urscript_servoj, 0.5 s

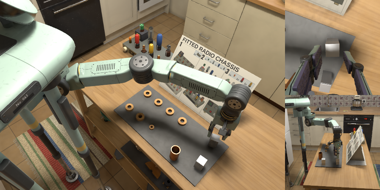R joints 58 100 96 41 79 94 83, 362 -679 104, 0 0 -100, -3 -100 0, 46. Torso joints 617. Base. Camera -177 -581 908, 57 27 -77, 42 -91 0
servoj([1.0164, 1.7513, 1.6671, 0.7122, 1.3824, 1.6481, 1.4464])
rq_move(157)
set_torso([0.617])
set_base([0.000, 0.000, 0.0000])

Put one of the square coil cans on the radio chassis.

servoj([1.0011, 1.7342, 1.6724, 0.7417, 1.3895, 1.6233, 1.4166])
set_base([0.000, 0.000, -0.0001])
